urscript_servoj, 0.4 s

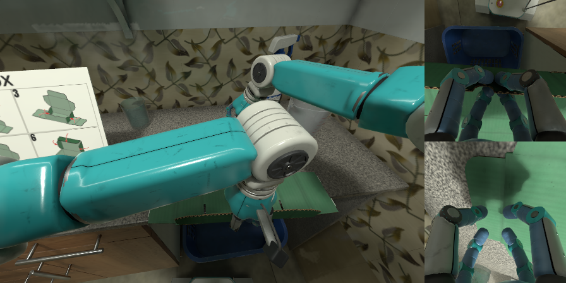R joints 47 4 -30 44 34 -60 -113, 586 -79 43, 29 25 -92, -76 65 -6, 30, tips 0 -22 123, 22 0 123, 0 21 123, -21 0 123. L joints 34 -5 -65 81 29 -96 40, 284 -64 45, 0 0 -100, -80 59 0, 0, tips 0 9 121, 12 0 119, 0 -5 122, -6 0 122. Torso joints 646. Base. Head 0 45. Camera 157 0 383, 71 0 -71, 0 -100 0
servoj([0.8147, 0.0771, -0.5254, 0.7695, 0.5887, -1.0504, -1.9653]) # right
rq_move(195) # right
set_thumb([0.000, -0.022, 0.123]) # right
set_index([0.022, 0.000, 0.123]) # right
set_middle([0.000, 0.021, 0.123]) # right
set_ring([-0.021, 0.000, 0.123]) # right
servoj([0.5990, -0.0819, -1.1325, 1.4140, 0.4991, -1.6837, 0.6895]) # left
rq_move(254) # left
set_thumb([0.000, 0.009, 0.121]) # left
set_index([0.012, 0.000, 0.119]) # left
set_middle([0.000, -0.005, 0.122]) # left
set_ring([-0.006, 0.000, 0.122]) # left
set_torso([0.646])
set_base([0.000, 0.000, 0.0000])
set_head([0.0010, 0.7843])

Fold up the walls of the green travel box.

servoj([0.8227, 0.0654, -0.5245, 0.7230, 0.5936, -1.0196, -1.9818]) # right
set_middle([0.000, 0.022, 0.124]) # right
set_ring([-0.022, 0.000, 0.123]) # right
servoj([0.5643, -0.0615, -1.1284, 1.4617, 0.4800, -1.7048, 0.7478]) # left
rq_move(255) # left
set_thumb([-0.001, -0.013, 0.105]) # left
set_index([-0.015, -0.001, 0.099]) # left
set_middle([0.000, 0.030, 0.085]) # left
set_ring([0.032, 0.000, 0.080]) # left
set_base([0.000, 0.000, -0.0002])
